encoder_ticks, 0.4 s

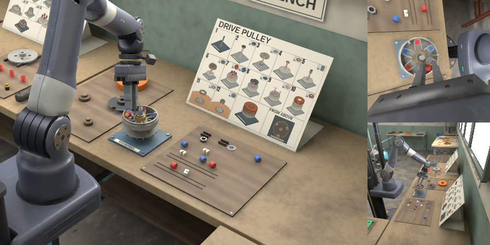R joints -12 32 93 -14 79 95, 402 16 107, -33 -30 -89, -91 -15 38, 19. Torso joints 447. Base. Camera -681 -969 1000, 68 49 -54, 61 -79 5
1913,2407,3108,1891,2944,3131,19,447,0,0,2048

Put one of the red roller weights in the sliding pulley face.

1915,2422,3093,1898,2966,3155,19,447,0,0,2048
